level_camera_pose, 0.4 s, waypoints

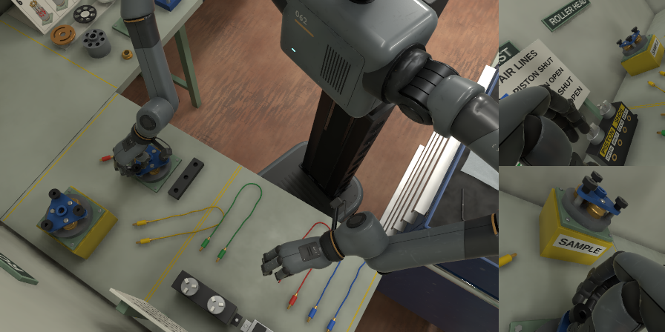R -336 1078 463, 0 100 -2, -92 0 -39, 19, tips 15 28 123, 25 64 124, 6 65 124, -14 42 57. L 58 952 167, -34 93 -16, 90 37 22, 36, tips 17 -21 124, 26 -73 125, 6 -73 125, -13 -40 67. Camera 2023, -1 92 40, 100 1 0
R416770366500600498408500461019t500500500i500500500m500500500r500500500 L515738292466593484590537522036t500500500i500500500m500500500r500500500

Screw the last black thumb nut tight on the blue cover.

R415769366500600500410500544006t504519494i499492498m500492497r500499501 L514738292466593484591537521035i500501499
